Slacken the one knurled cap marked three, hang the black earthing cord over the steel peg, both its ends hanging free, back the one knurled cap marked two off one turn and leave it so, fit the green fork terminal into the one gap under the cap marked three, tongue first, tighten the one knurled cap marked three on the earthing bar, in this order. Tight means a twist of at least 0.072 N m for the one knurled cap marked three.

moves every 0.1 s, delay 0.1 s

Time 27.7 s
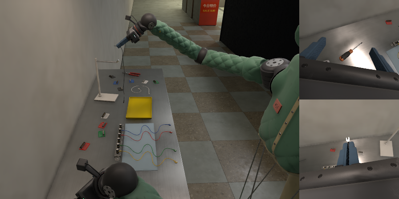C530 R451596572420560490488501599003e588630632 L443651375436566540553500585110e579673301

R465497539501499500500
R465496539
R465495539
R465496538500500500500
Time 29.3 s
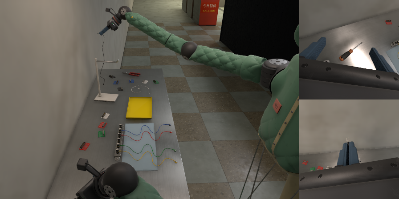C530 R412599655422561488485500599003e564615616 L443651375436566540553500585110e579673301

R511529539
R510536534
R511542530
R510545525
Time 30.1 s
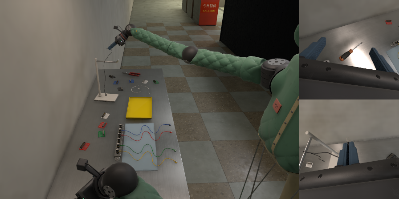C530 R419633681422561488485500599003e567623618 L443651375436566540553500585110e579673301

R505553497
R503550491
R503551486
R502547481
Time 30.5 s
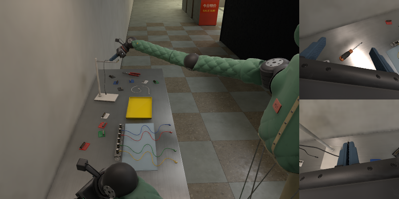C530 R420659680422561488485500599003e571635620 L443651375436566540553500585110e579673301

R502543478e497530490
R501540475e497528489
R499537473
R498533470
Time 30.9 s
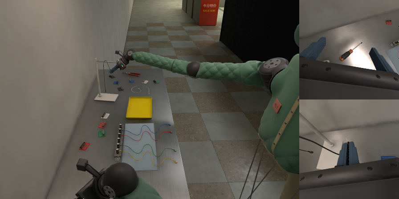C530 R419679670422561488485500599003e576649620 L443651375436566540553500585110e579673301

R498530470
R498523474
R499517480
R501508489
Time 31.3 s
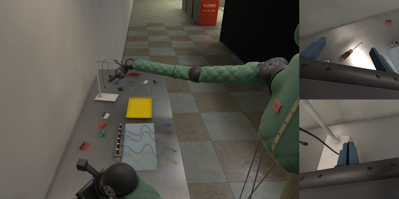C530 R418691660422561488485500599003e580657619 L443651375436566540553500585110e579673301

hold
hold
hold
hold
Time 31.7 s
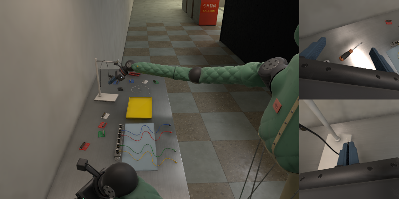C530 R418694658422561488485500599003e580659619 L443651375436566540553500585110e579673301

hold
R501496498
hold
hold
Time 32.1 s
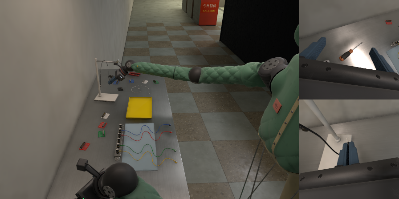C530 R417693657422561488485500599003e580659619 L443651375436566540553500585110e579673301

hold
R502497499500500500523
hold
hold
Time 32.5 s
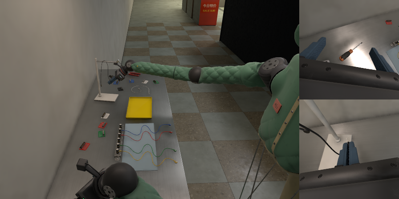C530 R417693657422561488485500599003e580659619 L443651375436566540553500585110e579673301

hold
R502496499
R504490499
R507481500
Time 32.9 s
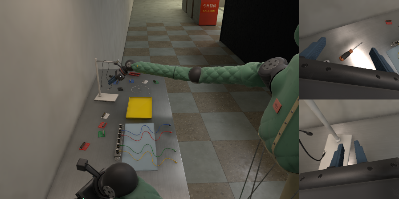C530 R418693657422561488485500599026e580659619 L443651375436566540553500585110e579673301

R511476501
R515476503
R524480507
R531486510
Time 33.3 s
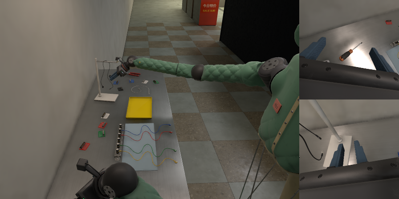C530 R423684658422561488485500599026e585656623 L443651375436566540553500585110e579673301

R530490510
R525492508
R515495503
hold
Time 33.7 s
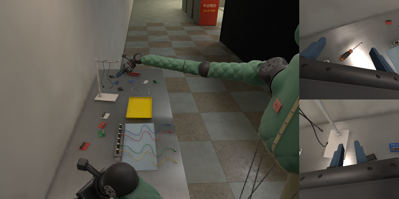C530 R434680663422561488485500599026e598654631 L443651375436566540553500585110e579673301

hold
hold
hold
hold
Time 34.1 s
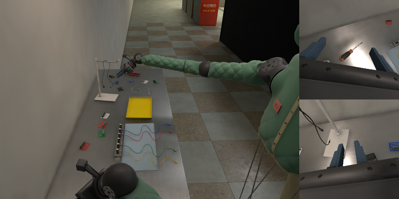C530 R434681662422561488485500599026e599654632 L443652375436566540553500585110e579673301

R502497500
R502497500
hold
R502498499
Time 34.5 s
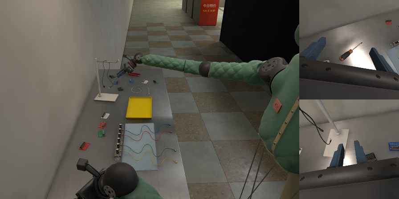C530 R434680663422561488485500599026e599654632 L443651375436566540553500585110e579673301

hold
hold
hold
R514497497
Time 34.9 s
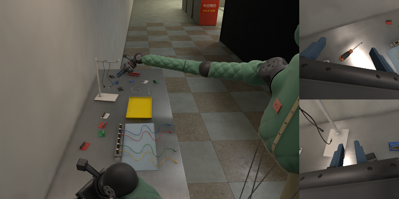C530 R434681663422561488485500599026e599654632 L443651375436566540553500585110e579673301

R528497495
R542497494
R548497490
R545498478499502498500e541482517
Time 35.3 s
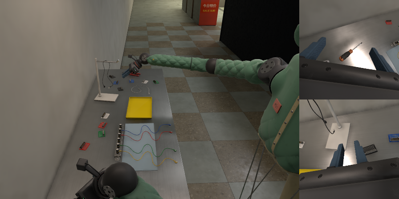C530 R444681661422561488485500599026e612650638 L443651375436566540553500585110e579673301

R537499463498505496500
R520500452497507495500
R506499447496508494500
R497500444496509494500
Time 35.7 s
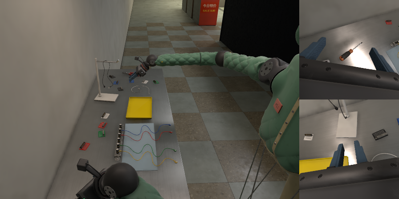C530 R459681644424565493494504600026e628639645 L444651374436566540553500585110e579673301

R495500445496509494500
R496500445496509494500
R496499447496510493500
R497501444496511492500
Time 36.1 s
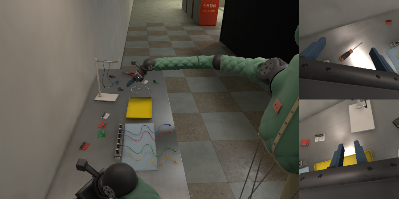C530 R456682621430571499509510599026e622644643 L443652375436566540553500585110e579673301

R498502445496511492500
R498504444495512492500
R499505445495513492500
R500505447495513491500
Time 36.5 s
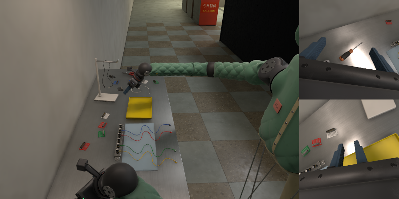C530 R455683599438579504525514596026e609655636 L443651375436566540553500585110e579673301

R501505445494514491500
R501505445495514491500
R502506445495514490500
R501506443494514490500
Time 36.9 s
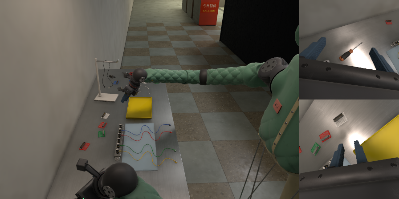C530 R455687573453588510549517586026e594665625 L443651375436566540553500585110e579673301

R501506445495513491500
R501506446495513491500
R501505444494514490500
R501505444495514490500
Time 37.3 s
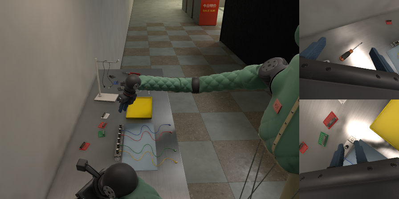C530 R454690549468594510568515572026e578673609 L443652374436566540553500585110e579673301

R502506443495514491500e463501462
R502506444494514491500e464486471
R501504445494514491500e465483472
R501504445494513491500e465482470
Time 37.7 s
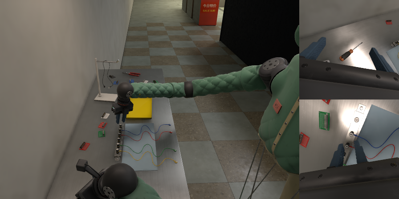C530 R454693527482598508581511557026e563674595 L443652374436566540553500585110e579673301

R501506445494513491500e467486467
R501509451495512492500e473491468
R502515459496511493500e479496471
R501518474497507495500e488501479
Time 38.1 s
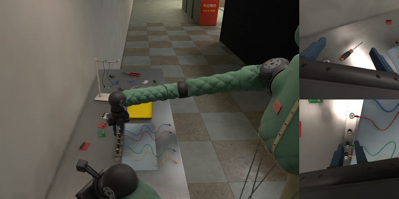C530 R454698501497600502593502537026e551668584 L443652374436566540553500585110e579673301

R501519491
R501512500
R502504502
hold
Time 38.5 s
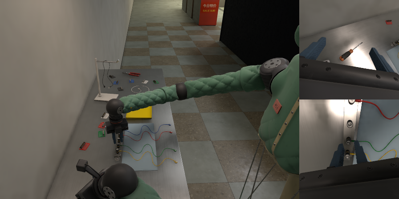C530 R454704497500600501594499534026e549668579 L443652374436566540553500585110e579673301

R501499500
hold
hold
R500499502
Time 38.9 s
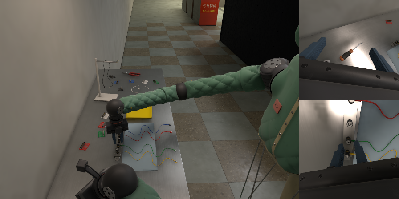C530 R454705497500600501594500534026e549669579 L443652374436566540553500585110e579673301

R499499503
hold
hold
hold
R501503501499510500500
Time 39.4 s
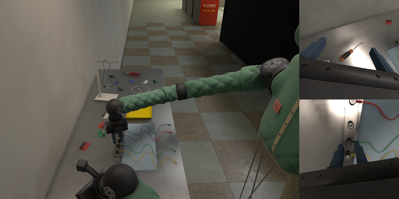C530 R454705497500600500594500534026e549669579 L443652374436566540553500585110e579673301

R501508501499520500500
R501510501500523500500
R501508500500521501500
R502505500500513500500 L501498501
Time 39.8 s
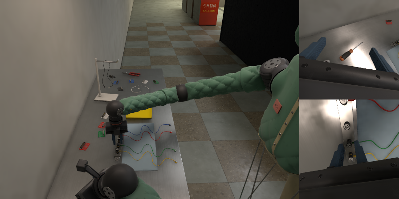C530 R454708497500600500599500511026e550672578 L443652374436566540553500585110e579673301

R501500501500505500500
hold
hold
R501499501500499500474
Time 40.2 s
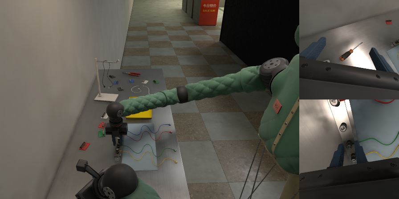C530 R454709497500600500600500499026e550673578 L443652374436566540553500585110e579673301

hold
hold
hold
R501498500500497500500
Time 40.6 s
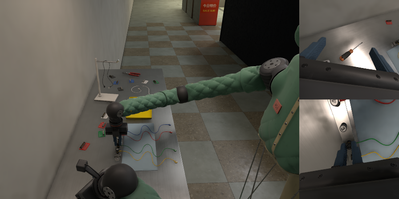C530 R454709497500600500600500500012e550673578 L443652374436566540553500585110e579673301

R501498500500478500500
R501498500500457500500
R501498501500447500500
R501498501500445500500
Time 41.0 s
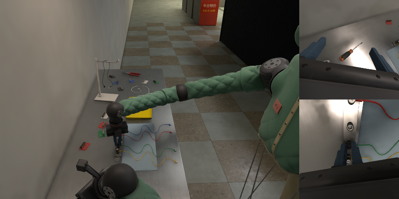C530 R454709497500600500591500541012e549670579 L443652374436566540553500585110e579673301

R501498501500445500500
R501498501500446500500
R501498500500446500500
R501498501500447500500
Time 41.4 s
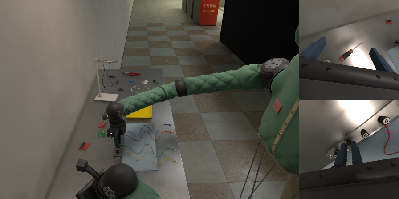C530 R454709497500600500531500595012e548664582 L443652374436566540553500585110e579673301

R501498501500447500500
R501498501500446500500
R501498501500446500500
R501498501500445500500
